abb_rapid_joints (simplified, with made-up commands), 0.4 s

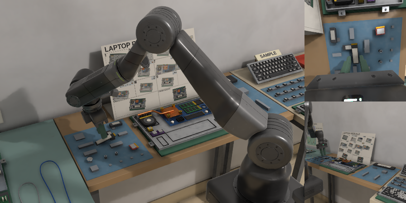R joints -45 55 69 -9 63 138, 533 337 43, 1 -19 -98, -100 -3 -1, 26. Torso joints 433. Base. Camera -507 653 835, 76 -38 -52, -45 -89 -1
MoveAbsJ [-45.0,55.0,69.2,-9.1,63.3,138.0], v10, fine, tool0;
g_MoveTo 26.0;
Set_torso [432.8];
Set_base [0.0,0.0,0.0];

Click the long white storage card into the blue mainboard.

MoveAbsJ [-45.2,55.8,70.6,-10.4,60.8,139.4], v40, fine, tool0;
Set_base [-0.1,0.0,0.0];
